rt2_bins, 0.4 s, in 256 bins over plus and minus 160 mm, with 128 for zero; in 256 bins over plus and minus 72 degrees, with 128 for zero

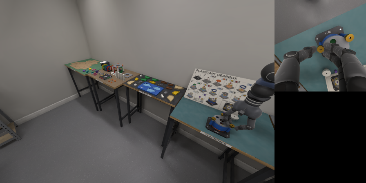R 417 -685 97, 0 0 -100, 97 25 0, 21, tips 0 -23 176, 15 21 178, -15 21 178. Base. Camera 139 -25 614, 82 -15 -56, -18 -98 -1

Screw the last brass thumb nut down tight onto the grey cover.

0 129 127 128 129 128 202 219 128 128 128 128 129 128 128 128 128 128 128 128
